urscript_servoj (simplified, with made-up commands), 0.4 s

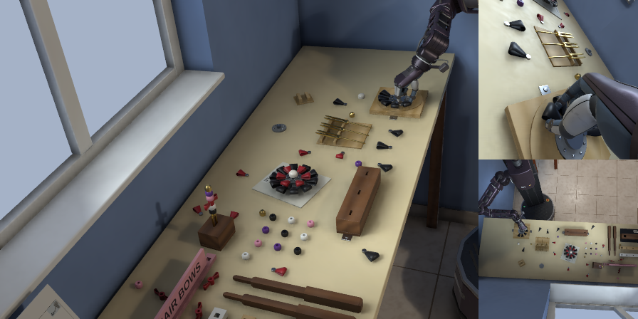R joints 71 60 -93 131 35 -65 69, 432 -141 36, 1 0 -100, 97 25 1, 8, tips 12 25 104, 13 54 105, 6 37 59, -9 34 53, -18 33 48. Torso joints 629. Base. Camera 730 1578 1021, 13 -82 -55, -99 -6 -13
servoj([1.2423, 1.0418, -1.6238, 2.2923, 0.6105, -1.1403, 1.2100])
rq_move(229)
set_thumb([0.012, 0.025, 0.104])
set_index([0.013, 0.054, 0.105])
set_middle([0.006, 0.037, 0.059])
set_ring([-0.009, 0.034, 0.053])
set_little([-0.018, 0.033, 0.048])
set_torso([0.629])
set_base([0.000, 0.000, 0.0000])

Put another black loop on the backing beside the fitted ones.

servoj([1.2353, 1.0403, -1.6254, 2.2901, 0.6009, -1.1372, 1.2129])
rq_move(241)
set_thumb([0.012, 0.027, 0.104])
set_index([0.013, 0.050, 0.105])
set_middle([0.005, 0.037, 0.059])
set_ring([-0.009, 0.034, 0.052])
set_little([-0.018, 0.033, 0.047])
set_base([0.000, 0.000, 0.0001])
